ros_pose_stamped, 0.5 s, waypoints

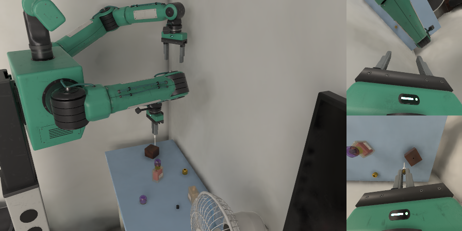R 553 95 179, -1 1 -100, 0 100 1, 9. L 613 5 600, 0 0 -100, -43 90 0, 72. Base. Camera -87 -1107 975, 47 75 -46, 85 -53 1
right_pose: {position: {x: 0.5535, y: 0.0953, z: 0.1791}, orientation: {x: -0.001, y: -1.000, z: -0.003, w: 0.006}}
right_gripper: {position: 0.0087}
left_pose: {position: {x: 0.6130, y: 0.0053, z: 0.5995}, orientation: {x: 0.220, y: -0.976, z: 0.002, w: 0.002}}
left_gripper: {position: 0.0720}
base: {forward: 0.0000, left: 0.0000, turn_left: 0.000}

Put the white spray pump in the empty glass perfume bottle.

right_pose: {position: {x: 0.5518, y: -0.0302, z: 0.2035}, orientation: {x: -0.001, y: -1.000, z: -0.002, w: 0.006}}
right_gripper: {position: 0.0059}
left_pose: {position: {x: 0.6130, y: 0.0036, z: 0.5995}, orientation: {x: 0.220, y: -0.976, z: 0.002, w: 0.002}}
